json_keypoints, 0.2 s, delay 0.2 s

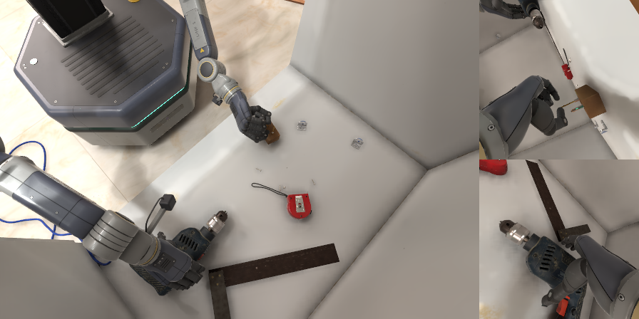R 614 -227 155, -18 0 -98, 98 10 -18, 96, tips 15 -21 118, 21 114 119, 4 115 121, -13 115 117, -28 111 97. L 540 185 177, 79 55 -26, -57 82 0, 8, tips 18 -31 106, 18 -63 108, 7 -44 74, -10 -41 66, -22 -39 60. Camera 718 -102 828, -25 22 -94, 70 72 -2
{"right": {"points": [635.4, -226.9, 273.5, 557.2, -233.3, 165.8, 670.7, -221.2, 145.0], "thumb": [15.1, -20.8, 118.4], "index": [20.9, 114.4, 119.3], "middle": [3.9, 114.7, 121.1], "ring": [-12.5, 114.5, 117.1], "little": [-28.1, 111.1, 97.0]}, "left": {"points": [445.1, 118.9, 208.1, 532.3, 196.6, 177.0, 548.2, 173.7, 177.2], "thumb": [17.7, -30.6, 106.3], "index": [18.1, -63.1, 108.1], "middle": [6.5, -43.7, 74.1], "ring": [-9.7, -40.6, 65.9], "little": [-21.6, -39.2, 59.7]}}

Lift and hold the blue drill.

{"right": {"points": [635.6, -226.5, 249.8, 557.6, -232.8, 141.9, 671.2, -220.8, 121.5], "thumb": [15.1, -13.3, 122.6], "index": [20.9, 105.6, 124.1], "middle": [4.0, 107.7, 124.2], "ring": [-12.5, 107.2, 121.3], "little": [-28.1, 105.0, 101.9]}, "left": {"points": [445.1, 118.9, 208.2, 532.2, 196.6, 177.1, 548.3, 173.6, 177.2], "thumb": [17.7, -30.8, 106.2], "index": [18.1, -62.6, 108.1], "middle": [6.5, -43.5, 73.7], "ring": [-9.7, -40.6, 65.7], "little": [-21.4, -39.2, 59.2]}}
